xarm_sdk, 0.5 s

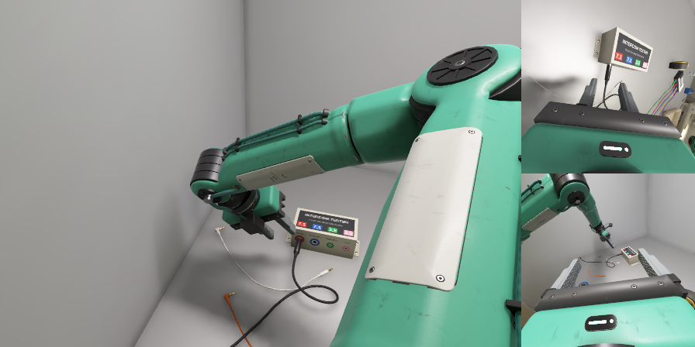R 525 -39 296, 8 99 -7, 100 -8 -5, 110. L 566 437 93, 41 -42 -81, 15 -84 52, 41. Camera 94 275 591, 74 33 -58, 41 -91 1
right.set_servo_cartesian([524.6, -38.7, 295.8, -146.4, -85.2, 51.7])
right.set_gripper_position(850)
left.set_servo_cartesian([566.1, 437.3, 93.0, 147.3, -16.5, 20.2])
left.set_gripper_position(316)

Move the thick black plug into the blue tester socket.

right.set_servo_cartesian([524.7, -38.6, 295.7, -147.0, -85.3, 52.3])
left.set_servo_cartesian([566.7, 435.9, 88.0, 147.4, -16.7, 20.3])
